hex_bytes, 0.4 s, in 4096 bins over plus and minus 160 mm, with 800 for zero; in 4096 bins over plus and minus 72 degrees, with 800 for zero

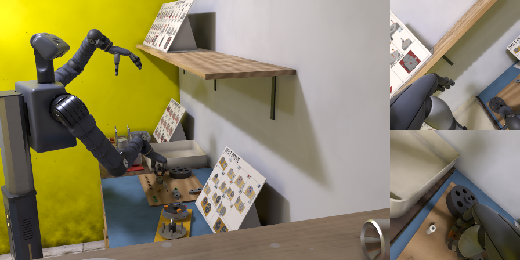R -196 781 2056, 0 100 0, 96 0 26, 4, tips 15 33 124, 16 59 125, 7 44 72, -10 40 64, -21 39 57. L -332 236 2053, 23 97 10, -96 24 -12, 96, tips 15 12 123, 21 -106 124, 4 -106 125, -13 -107 122, -28 -104 102. Camera 1609, 0 26 97, 100 1 0

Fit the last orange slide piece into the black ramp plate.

8018027E9800800800FFF7F781F8088008008008018037D28027FD7D08088017E2800800800800800800000800800800800800800800800800800800800800800800
